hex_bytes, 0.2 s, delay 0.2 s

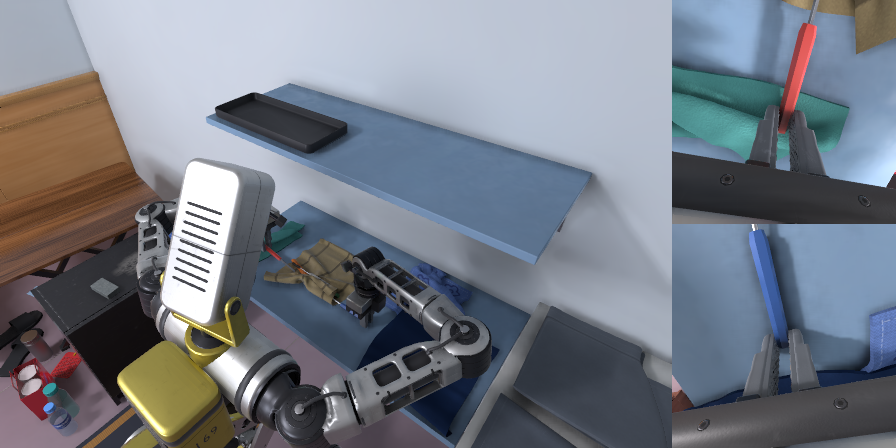R 57 856 662, -1 100 1, 66 0 76, 12. L -243 842 945, 1 100 0, -73 0 -68, 12. Base. Camera 873, -2 63 78, 100 3 0

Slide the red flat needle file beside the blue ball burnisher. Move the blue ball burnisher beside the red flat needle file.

7337FD7ED800800800FFF7A480B7C9800800800FFE800800800
